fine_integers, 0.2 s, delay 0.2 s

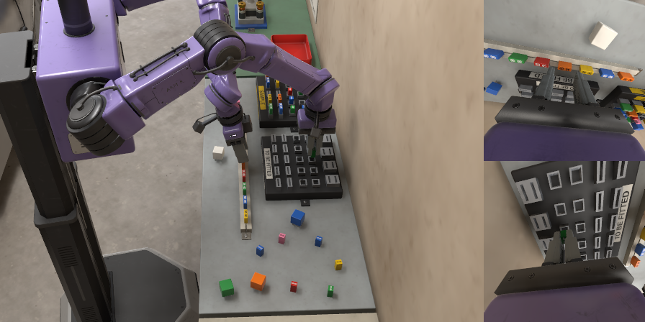R 595 -98 939, 0 -1 -100, -98 18 0, 11. L 405 -60 930, 22 -4 -97, 18 98 0, 38. Base. Camera 176 -1152 1987, 15 70 -70, 98 -21 -1
59477,-9813,93899,20080,-24117,66,1067,40545,-5965,93018,2677,29040,-307,3826,0,0,0

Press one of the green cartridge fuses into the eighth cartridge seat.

59425,-9859,93352,20110,-24123,-17,0,40504,-5982,93030,2677,29041,-304,3771,0,0,-2
